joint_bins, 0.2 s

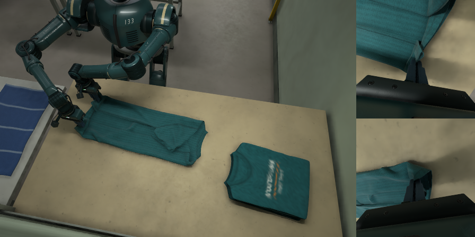R joints 82 33 -92 84 -92 74 55, 529 -126 855, 4 16 -99, -8 -98 -17, 3. L joints 93 -12 -108 82 -86 81 88, 365 -109 855, 4 16 -99, -8 -98 -16, 4. Torso joints 364. Base. Camera 967 458 1934, -47 -9 -88, -20 98 1

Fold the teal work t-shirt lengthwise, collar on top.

127 128 128 127 128 127 127 12 127 127 128 127 128 128 127 0 128 128 128 128
